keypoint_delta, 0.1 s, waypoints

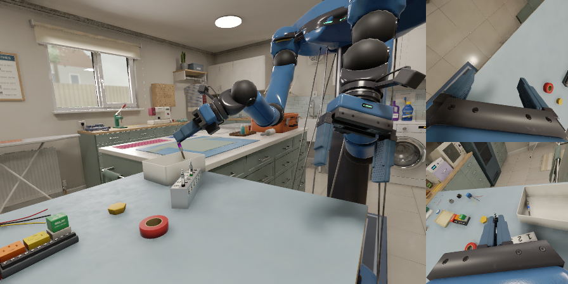R -102 82 611, -86 52 2, 18 25 95, 9. L 235 113 353, -31 87 -38, -95 -30 10, 94. Camera 256, -1 17 99, 100 4 0

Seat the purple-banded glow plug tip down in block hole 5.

R515520489491479497484473482 L500500501
